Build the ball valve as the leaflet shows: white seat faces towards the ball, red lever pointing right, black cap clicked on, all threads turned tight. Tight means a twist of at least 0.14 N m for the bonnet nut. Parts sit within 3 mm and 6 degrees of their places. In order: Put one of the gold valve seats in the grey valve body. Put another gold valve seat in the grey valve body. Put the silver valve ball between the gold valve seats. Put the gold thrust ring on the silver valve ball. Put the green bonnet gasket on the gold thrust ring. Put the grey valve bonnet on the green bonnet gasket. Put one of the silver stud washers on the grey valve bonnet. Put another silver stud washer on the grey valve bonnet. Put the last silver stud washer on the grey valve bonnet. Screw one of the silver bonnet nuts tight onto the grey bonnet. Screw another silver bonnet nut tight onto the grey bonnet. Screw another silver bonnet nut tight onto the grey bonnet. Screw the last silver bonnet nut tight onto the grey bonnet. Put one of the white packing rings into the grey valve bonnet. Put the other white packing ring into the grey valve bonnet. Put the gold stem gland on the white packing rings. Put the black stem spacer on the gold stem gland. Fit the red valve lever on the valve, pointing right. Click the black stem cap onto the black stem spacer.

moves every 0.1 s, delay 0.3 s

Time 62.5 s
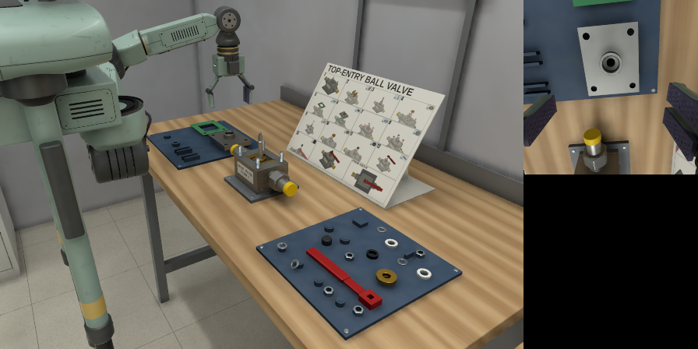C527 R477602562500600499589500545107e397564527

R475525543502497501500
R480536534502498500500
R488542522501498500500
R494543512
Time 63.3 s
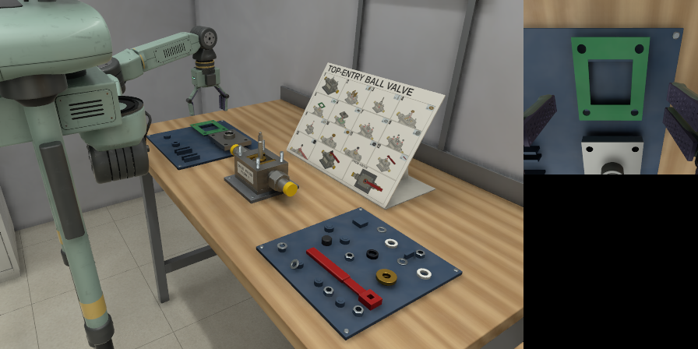C527 R456623595500600499585501552107e396576530

hold
R500505498
R500510497
R500511498
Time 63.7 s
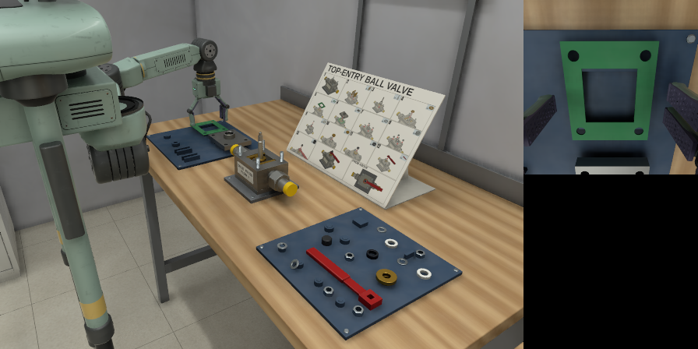C527 R456630596500600500585500552107e395579530

R500508500
hold
R500501500
R500500500500500500485
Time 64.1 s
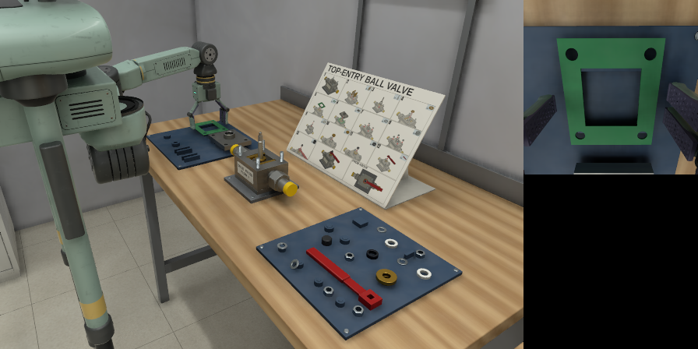C527 R456633595500600500585500552107e394581530

hold
hold
hold
hold
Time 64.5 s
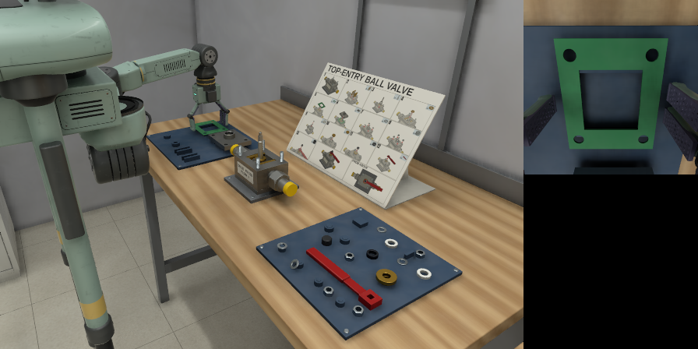C527 R456634595500600500585500552107e394581530

hold
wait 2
R500492500
R501483499
R503475494
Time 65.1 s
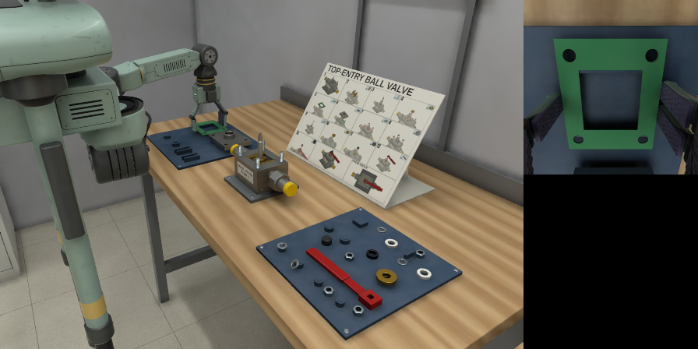C527 R456634595500600500585500552095e394581530

R506473488
R511471475
R517471463
R522473455e494487494
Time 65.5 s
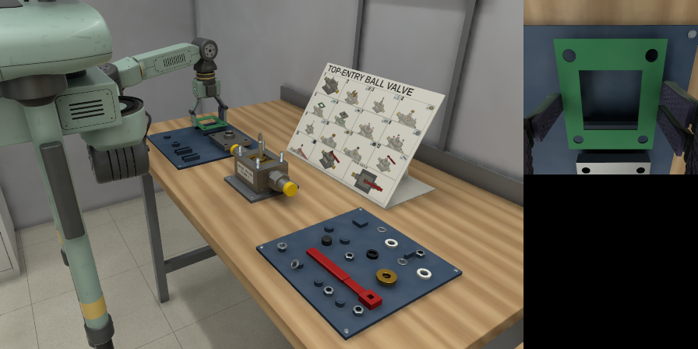C527 R457628594500600500585500552095e394578530

R524476449e496488495
R525480447e499488496
R526482445499500500500
R526484446
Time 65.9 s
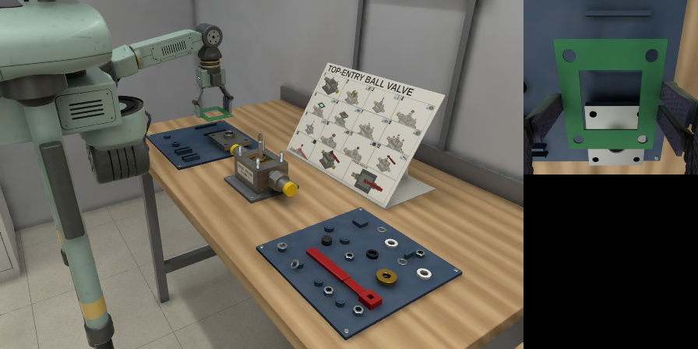C527 R463615579500600501585500552095e392571527

R526484446
R526484446
R526485444
R526485444
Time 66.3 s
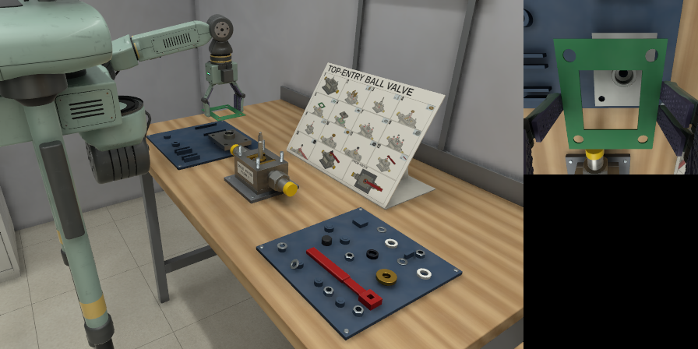C527 R474607556500600501585500552095e392565525

R527486445e522484501
R527488445e528496508
R527489445e533499509
R526492446e533492504
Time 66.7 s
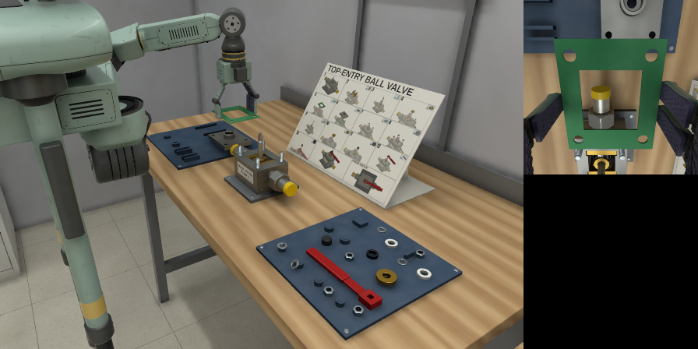C527 R485600532499600501585500552095e398557524

R523496450500500500500e531485499
R518504461
R512512477
R506522490
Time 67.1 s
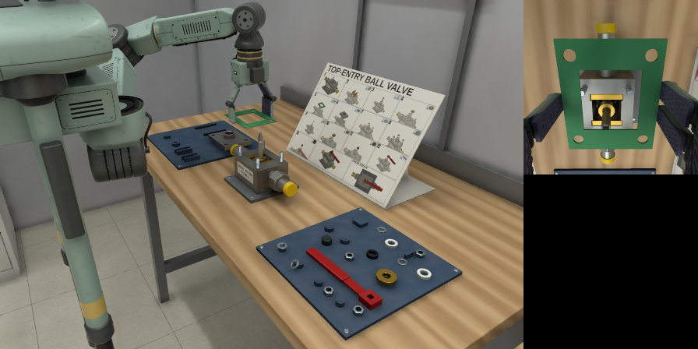C527 R497596509499600501585500552095e411554526

R501528497
R500528500
R500523501
R500513500
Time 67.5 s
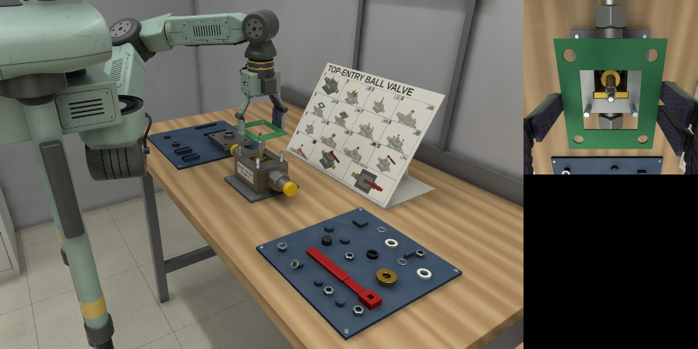C527 R502600497499600501585500552095e418551526

hold
R500500500
hold
hold
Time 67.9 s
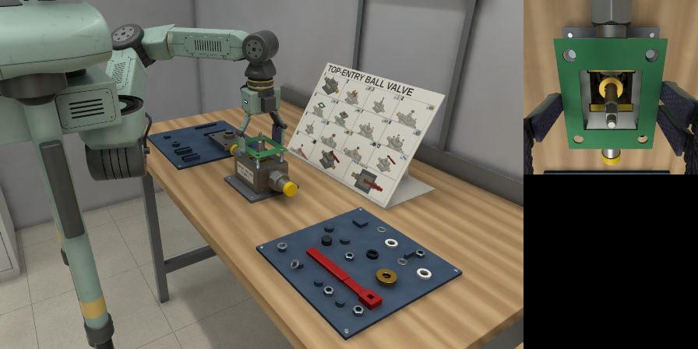C527 R502610497499600501585500552095e418555528

R500501500
R500503500
R500506500
R500508500
R500509500
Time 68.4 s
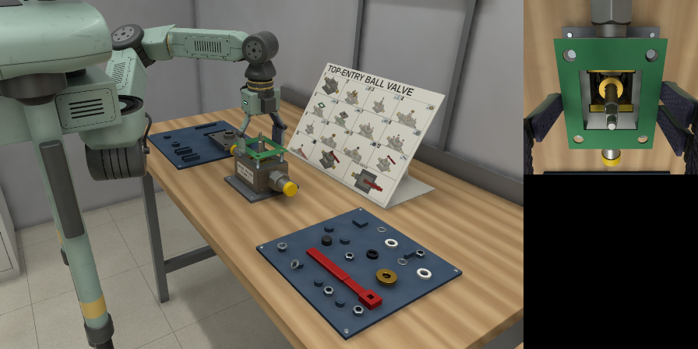C527 R502611497500600501585500552095e418555528

R500509500
R500509500e501507503
R500508500
R500507501
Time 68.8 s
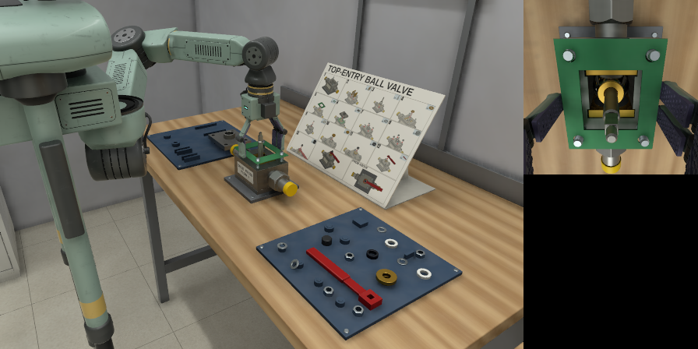C527 R502614497500600501585500552095e418556529

R500505501
R500503500
hold
hold
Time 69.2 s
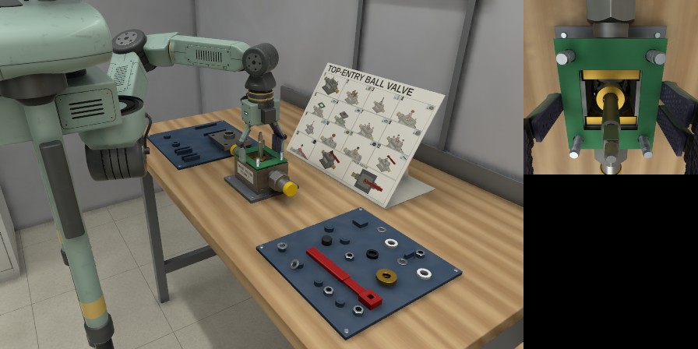C527 R502618497499600501585500552095e418558530

R500500500500500500510
R500500500500500500506
hold
hold
hold
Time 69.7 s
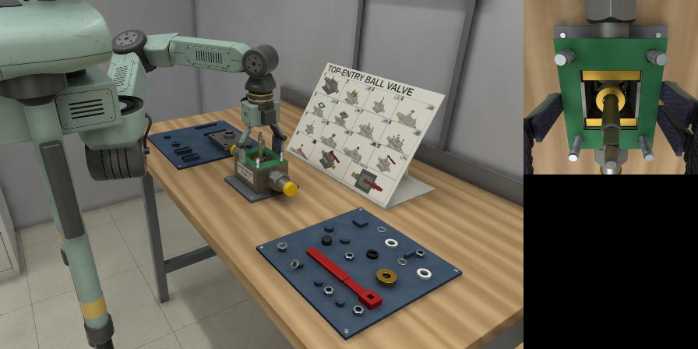C527 R502618497500600501585500552095e418558530

hold
R500490500
R499479502
R496473510
R492473520
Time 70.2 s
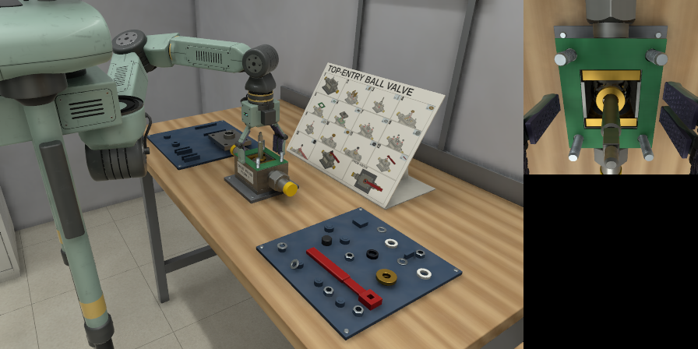C527 R502618497500600501585500552101e418558530

R487480534
R483488545500500500460e475510500
R479495553500500500460e473516501
R477500557500500500460
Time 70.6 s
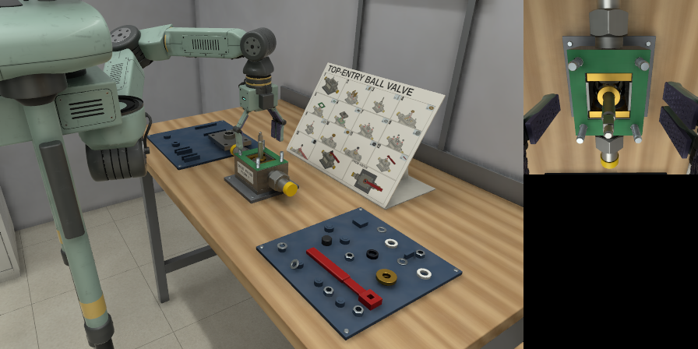C527 R501608502500600501585500552101e415555528

R478504557500500500460
R477507558500500501460
R478509557501500501466
R478512558
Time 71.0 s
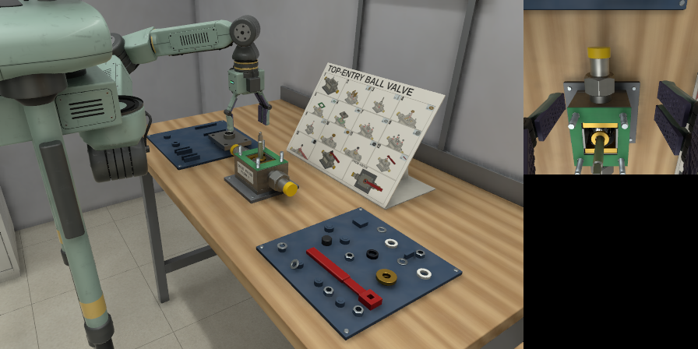C527 R492604523500600500585500552089e403561528

R480515552501500500500
R482518545
R489519529
R495518514e498513503
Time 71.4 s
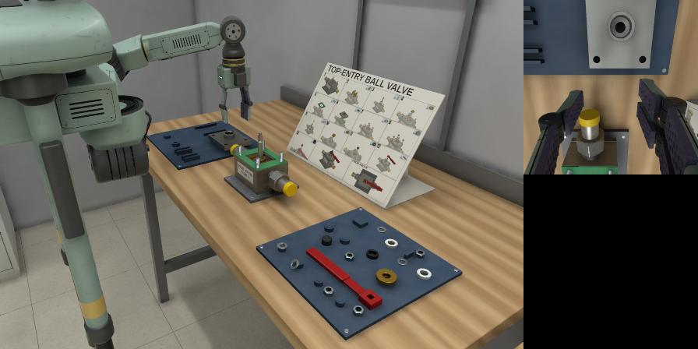C527 R482608549500600500585500552053e397567528

R499515505
R500512501
R500507500
hold
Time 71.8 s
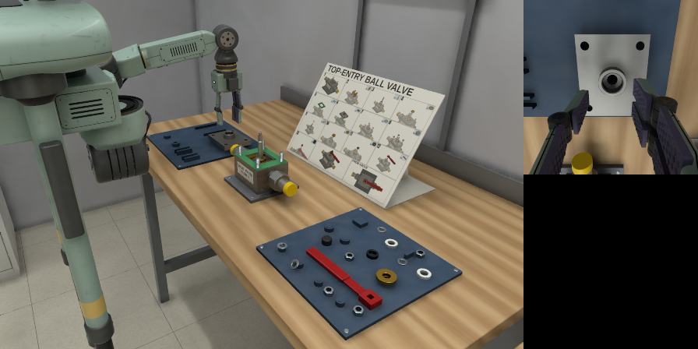C527 R476616562500600500585500552046e395572529

hold
R500505500
R500510500
R500511500
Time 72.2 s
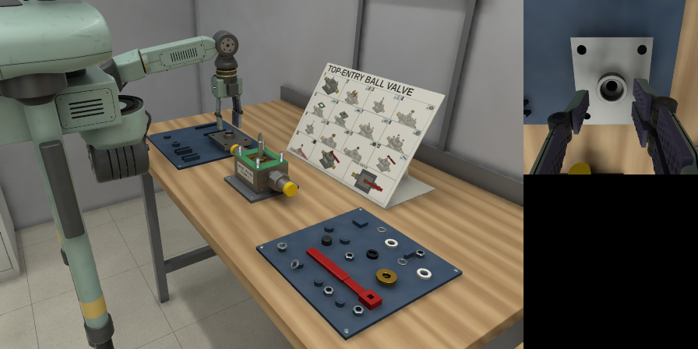C527 R476619563500600500585500552046e394574529

R500510500
R500510500
R500509500
R500507500
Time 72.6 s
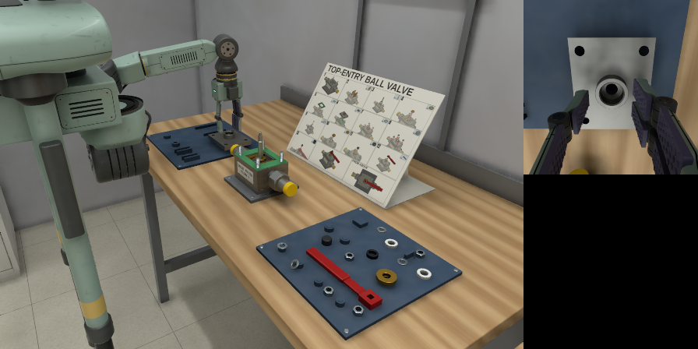C527 R476622563500600500585500552046e394576529

R500506500
hold
hold
R500500500500500500460
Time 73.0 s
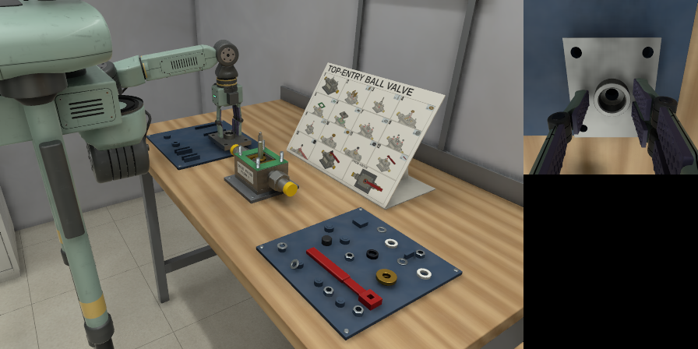C527 R476626563500600500585500552046e393577529

R500500500500500500460
R500500500500500500460
R500500500500500500460
R500500500500500500463
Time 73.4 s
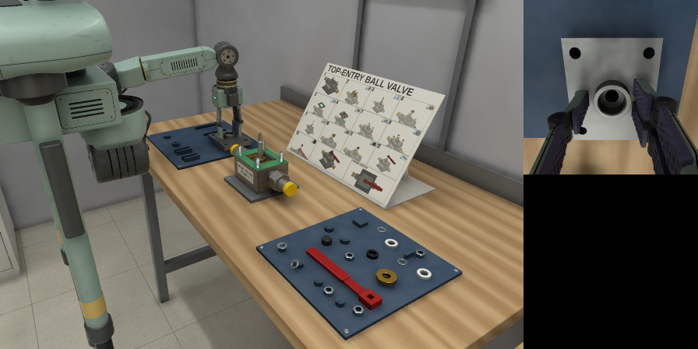C527 R476627563500600500585500552046e393578529

hold
hold
hold
hold
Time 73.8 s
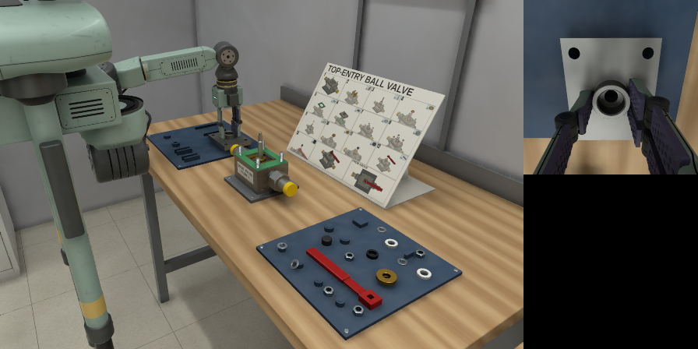C527 R476627563500600500585500552037e393578529

hold
R500494500
R500487500
R501478498
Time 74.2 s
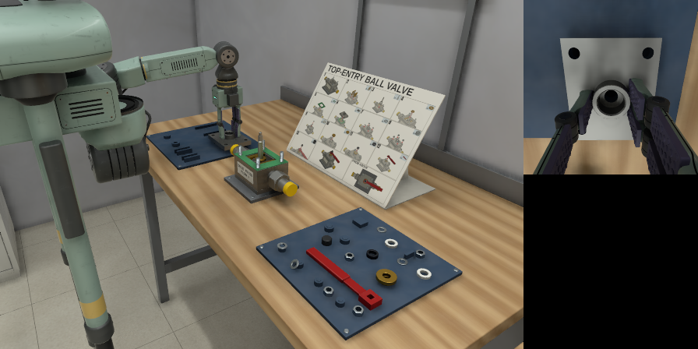C527 R476627563500600500585500552036e393578529

R502471494
R505464488
R507464482
R510466474
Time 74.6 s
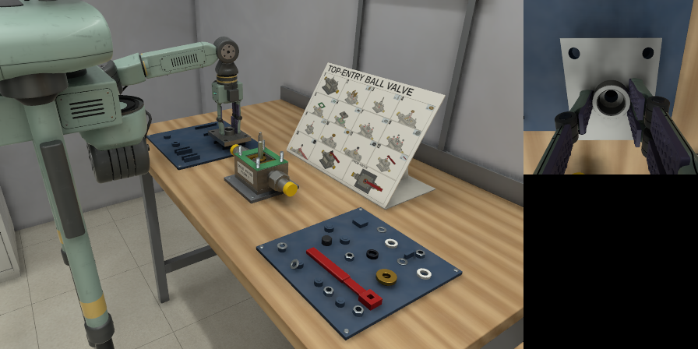C527 R477622562500600500585500552036e394576529

R512469467
R514470462
R516471459
R516474458e512487499
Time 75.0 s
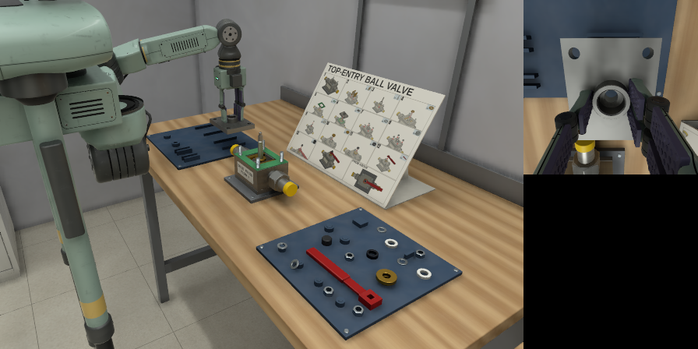C527 R480609553500600500585500552036e395568528

R517475457e515486499
R517476456500500500500e515482497
R517477457e516480496
R517479456e519483497
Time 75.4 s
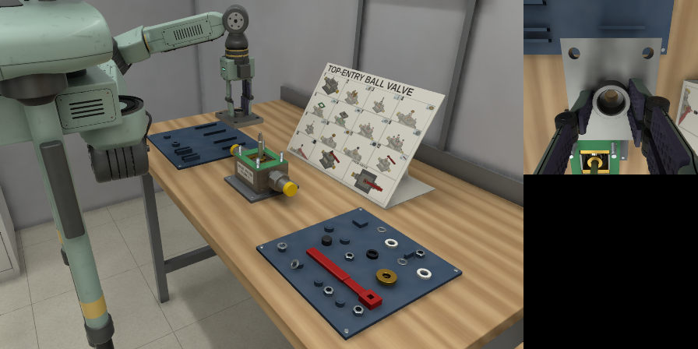C527 R487599535500600501585500552036e400561527

R517480457e524494503
R517482456e527495503
R517485458501500499500
R513491467
